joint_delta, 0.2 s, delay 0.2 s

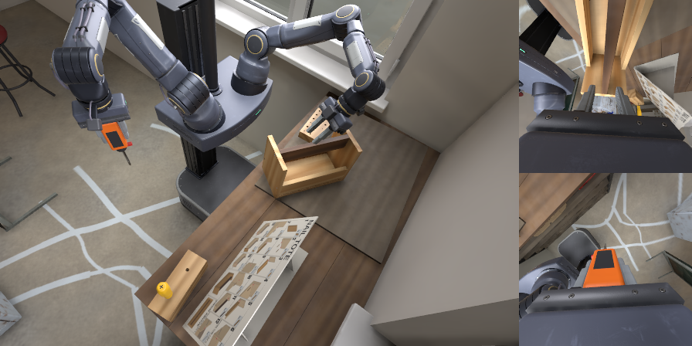R joints 4 -35 -34 102 -36 96 -11, 92 -492 356, -3 1 -100, -52 -86 1, 42. L joints 8 57 57 72 -27 80 103, 472 -45 263, -32 -47 -82, 83 -55 -1, 38. Torso joints 591. Base. Camera 647 -676 970, -26 47 -84, 79 61 9

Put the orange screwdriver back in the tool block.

R500500501499500501500490 L485480503462519543500500 B500500500
